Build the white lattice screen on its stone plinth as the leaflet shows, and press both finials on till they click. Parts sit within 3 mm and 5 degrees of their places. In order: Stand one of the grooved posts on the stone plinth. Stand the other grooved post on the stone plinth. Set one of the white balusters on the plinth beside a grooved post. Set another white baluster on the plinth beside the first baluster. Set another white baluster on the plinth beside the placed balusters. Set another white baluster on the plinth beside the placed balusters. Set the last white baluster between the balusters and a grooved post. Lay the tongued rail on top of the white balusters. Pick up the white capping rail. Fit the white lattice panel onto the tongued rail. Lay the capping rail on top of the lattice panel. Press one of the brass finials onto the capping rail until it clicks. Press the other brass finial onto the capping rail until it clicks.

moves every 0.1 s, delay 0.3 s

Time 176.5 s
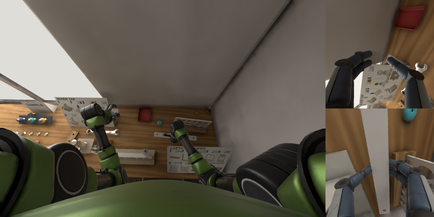C562 R525739311500596530511471595031t500476644i512525646m488525646e560657226 L422684342507569572506572430032t500525646i512476647m488476647e449657229 E500560

L553507503501535503500t500497500i500503500m500503500
L553507503501535503500t500506502i500497501m500497501
L553506503501535502500i500498501m500498501
L554506503502535502500i500497501m500497501
L553506502502534502500
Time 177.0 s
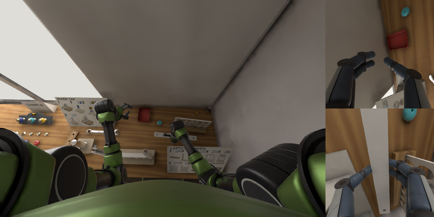C562 R526739311500596530511471595031t500476644i512525646m488525646e560657226 L446687344539571559467570437020t500518644i512481646m488481646e448657232 E500560

L553505502503534502500
L553505501503534502500
L554504501504535502500
L555503501505535502500
L555502501505535503500
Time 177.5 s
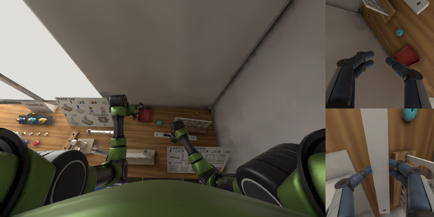C562 R526739311500596530511471595031t500476644i512525646m488525646e560657225 L469689346560572535438570464026t500522645i512479646m488479646e448657240 E500560

L555500501506534503500
L555499501507534502500
L556497500508534502500
L556497500509534502500
L557496500510534502500
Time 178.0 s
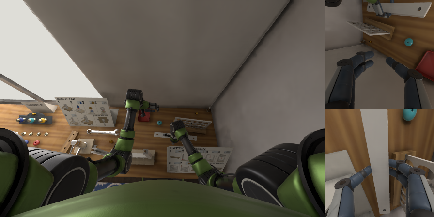C562 R525739310500596530511471595031t500476644i512525646m488525646e560657225 L493690346568573505427568504026t500522645i512479646m488479646e452655250 E500560

L557495499512533502500
L557494498513533502500
L556495497514532501500
Rt500524491 L555495497515532501500
L553497495517531501500
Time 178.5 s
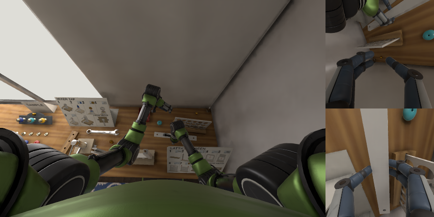C562 R525739310500596530511471595031t500476644i512525646m488525646e560657225 L516691345561576479437563546026t500522645i512479646m488479646e461652260 E500560

L552498494519530501500
L549501492521529500500
L546504490522528500500
L542508489522527499500
L538511488523526499500
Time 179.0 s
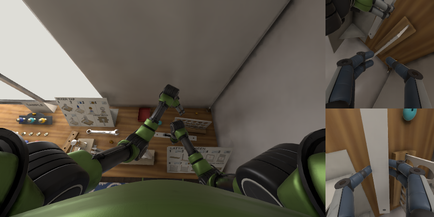C562 R525739310500596530511471595031t500476644i512525646m488525646e560657225 L538692343545584469466548581026t500522645i512479646m488479646e471648265 E500560

L531516488522523499500
L525519488520520500500
L518521489514514500500
L513519492509509500500
L507514494
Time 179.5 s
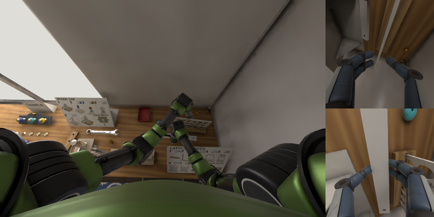C562 R525739310500596530511471595031t500476644i512525646m488525646e560657225 L555697339535592481503520598026t500522645i512479646m488479646e476648260 E500560

L503507496502502500500
hold
hold
hold
hold
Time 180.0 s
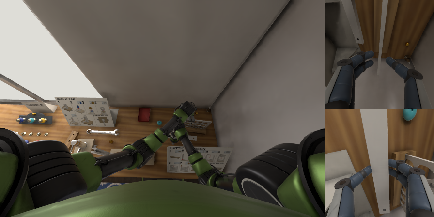C562 R525739310500596530511471595031t500476644i512525646m488525646e560657225 L560703337533594489516506598026t500522645i512479646m488479646e476649257 E500560

hold
hold
R498502497 L500500498
R497503497
L499500498
R497502497
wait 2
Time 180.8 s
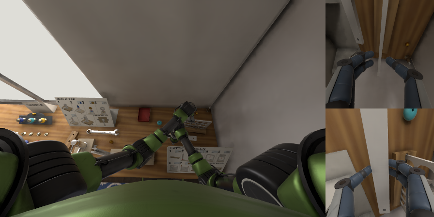C562 R525739310500596529511471595031t500476644i512525646m488525646e560657225 L560703337532594488516506598026t500522645i512479646m488479646e476649257 E500560

hold
L503501498501500499500
L505504498
L507511497
L509517496501500499500
L511521496
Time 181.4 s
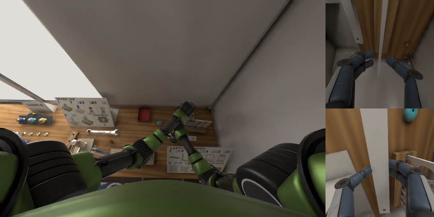C562 R525739310500596530511471595031t500476644i512525646m488525646e560657225 L560704337533594489516506598026t500522645i512479646m488479646e476649257 E500560

L512521496502500499500
L509514497
hold
hold
hold
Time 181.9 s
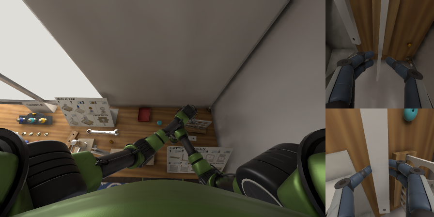C562 R525739310500596530511471595031t500476644i512525646m488525646e560657225 L564712336533594490516505599026t500522645i512479646m488479646e478648258 E500560

hold
hold
Lt500496500i500505500m500505500
hold
Lt500496500
Lt500496500i500505500m500505500
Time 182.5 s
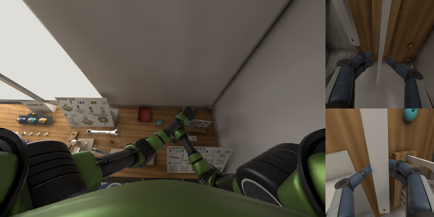C562 R525739310500596530511471595031t500476644i512525646m488525646e560657225 L564714336533594490516505599026t500522645i512479646m488479646e479648258 E500560

Lt500496500i500505500m500505500
Lt500496500i500505500m500505500
Lt500496500i500505500m500505500
Lt500496500i500505500m500505500
Lt500496500i500505500m500505500
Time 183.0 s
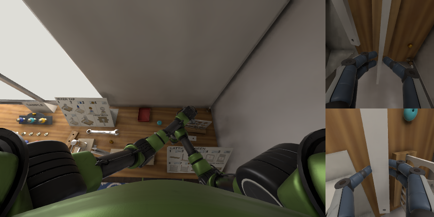C562 R525739310500596530511471595031t500476644i512525646m488525646e560657225 L564714336533594490516505599012t500515645i512487647m488487647e479648258 E500560

Lt500499500i500501500m500501500
Lt500493497i500505498m500505498
Lt500486493i500510495m500510495
Lt500482490i500514493m500514493
Lt500483491i500514493
Li500514493m500514493
Rt500524492i500476491m500477491 Lt500483492
hold
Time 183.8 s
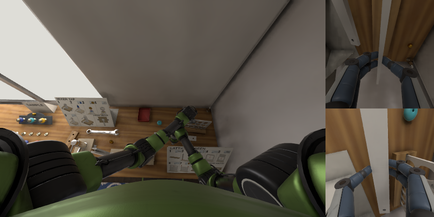C562 R525739310500596530511471595031t500476644i512525646m488525646e560657225 L564714336533594490516505599002t500511644i512491646m488491646e478648258 E500560

hold
R506493500503499497500 L502486499
R514484503507498493500i500478492m500479493 L501476499500500500500
R524472505512497488500 L501463500498499499500
R524472504511497488500 L501456501496497499500
R516481502508498491500t500524491i500479492m500481493 L501464501
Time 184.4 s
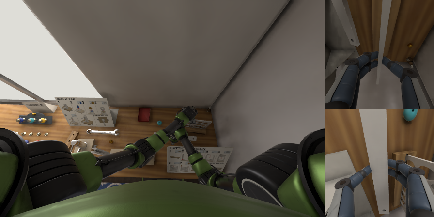C562 R526738311502595531510469595032t500474645i512523646m488523646e560657224 L564712336533594490516505599002t500511644i512491646m488491646e478648257 E500560

L501479500498499499500
hold
hold
hold
hold
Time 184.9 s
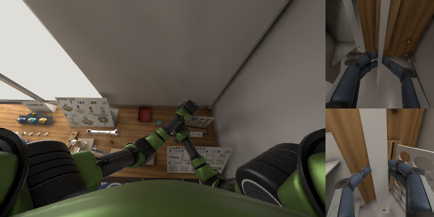C562 R534729313512590542502458591032t500474645i512523645m488523646e562657219 L564700337534593487513509599002t500511644i512491646m488491646e478648259 E500560

hold
hold
R498501496 L501499497
hold
hold
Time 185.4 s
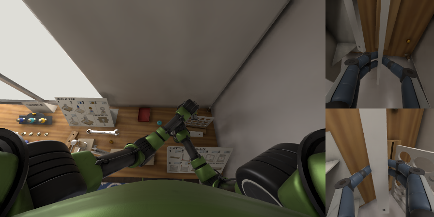C562 R534729313512590542502457590032t500474645i512523645m488523646e563657219 L564699337534593486513510599002t500511644i512491646m488491646e479647259 E500560

hold
L501492498500500500500
L502483499499499500500
L504469501496498498500
L506458503494497496500
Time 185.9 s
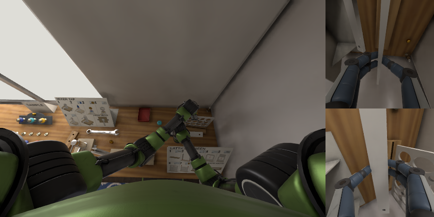C562 R534729313512590542502457590032t500474645i512523645m488523646e563657219 L564699336534593486513510599002t500511644i512491646m488491646e479648258 E500560

L509447506493496494500
L512440508493496493500
R500499499502502502500 L514433509495497492500
R503496500505504504500 L514430510496498493500
R507491501508506507500 L514428509499500495500
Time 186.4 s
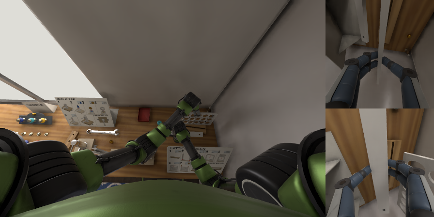C562 R534729313512590542502457590032t500474645i512523645m488523646e563657219 L566685338539590481509516598002t500511644i512491646m488491646e481646262 E500560

R510487501510507508500 L514427509
R512482502512508509500 L514426508503503499500
R513477502513510510500 L513426507505503500500
R515470502514510510500 L512426506507504502500
R516463500515510508500 L511428506508503504500
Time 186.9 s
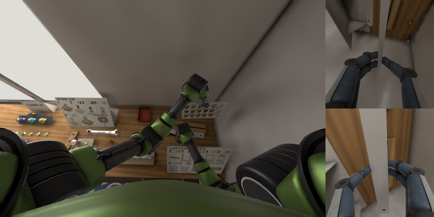C562 R537725314508587549512450586032t500474645i512523645m488523646e564656214 L572657343545586477508521597002t500511644i512491646m488491646e488638270 E500560

R516458495513506503500i500480493 L509432505508503505500
R514455488511502497500 L508439504508503506500
R513456485509498491500 L506449502507502505500
R512458484508496487500 L504460501506502504500
R512461486506494483500 L502474499
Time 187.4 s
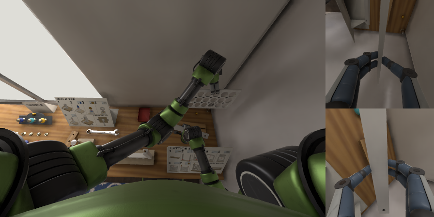C562 R544710315506576564528437572032t500474645i512523645m488523646e565653200 L576630346539590483512514598002t500511644i512491646m488491646e499625278 E500560

R512463488506493479500
R511466492506493477500 L500492498t500484493i500515493m500515493
R510468494506494477500
R508471496507495478500
R507473497507496479500
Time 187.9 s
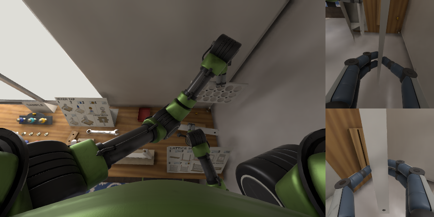C562 R550691311516567573507426567032t500474645i512523645m488523646e570649192 L577618348534593486513510599002t500511644i512491646m488491646e506617282 E500560

R506476497507497481500
R505479497507498483500
R503483497506498486500
R501487497505499489500
R499493496
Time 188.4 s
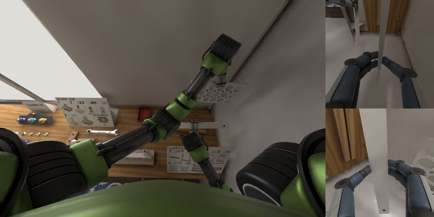C562 R556678311529553580480422559032t500474645i512523645m488523646e578648193 L577619348534593486513510599002t500511644i512492646m488492646e506617281 E500560

R497498496
hold
R495502495500500499500
hold
hold
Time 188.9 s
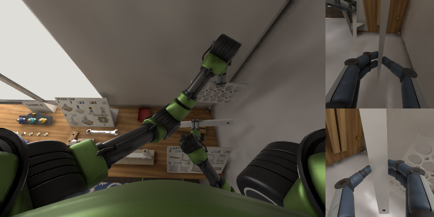C562 R558673311534545583470422555032t500474645i512523645m488523646e581648195 L577619348534593486513510599002t500511644i512492646m488492646e506617281 E500560

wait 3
R495503496 L499492498
hold
R494504495
R495503495
R495503495
hold
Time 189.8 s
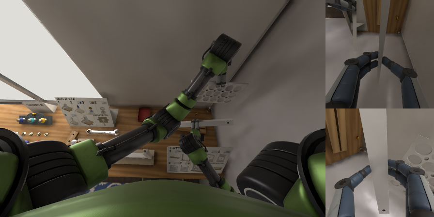C562 R558673311534545583469422555032t500474645i512523645m488523646e582648195 L577618348534593486513510599002t500511644i512492646m488492646e506616282 E500560

hold
R496503493501498499500
R497504492501497499500
R497503493501499499500
R496501496500501500500
hold
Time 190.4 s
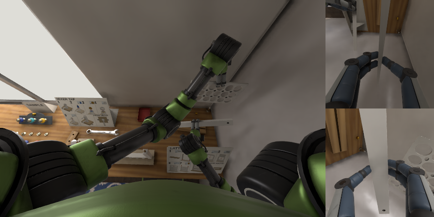C562 R558673311533544584468422554032t500474645i512523645m488523646e583647194 L577618348534593486513510599002t500511644i512492646m488492646e506616282 E500560

hold
R495503496500501500500
hold
R495503495t500525490m500482494
hold
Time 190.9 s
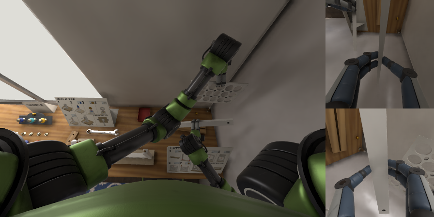C562 R558673311533544583468422554032t500474645i512523645m488523646e582647195 L577618348534593486513510599002t500511644i512492646m488492646e506616282 E500560

B498502499
B491508496
B482516492
L496490494 B472524488
L495485491504500497500 B464531485
L496480492 B458537483
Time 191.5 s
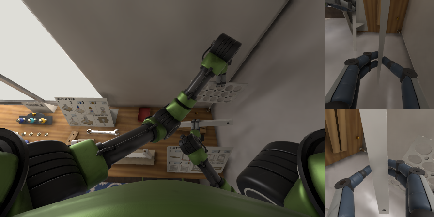C562 R557673311533544583469422554032t500475645i512523646m488524646e581647194 L577619347534593486513510599002t500511644i512492646m488492646e504616280 E500560

R492502492 L498479494 B454541481
L500481499505500496500 B451543479
B451543479
B453542480
L501500504500500500500 B453539477
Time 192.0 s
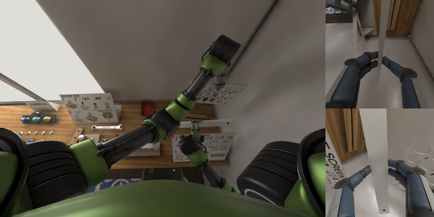C562 R557672311534544583469422554032t500475645i512523646m488524646e580648192 L577618347534593486513510599002t500511644i512492646m488492646e504617279 E500560

R507508505 L511518508497500503500 B453536474
R518511511 L521525513496500504500 B455534483
R510508513 L508521516 B465524493
R491501512 B486510498
L480505516 B499503500
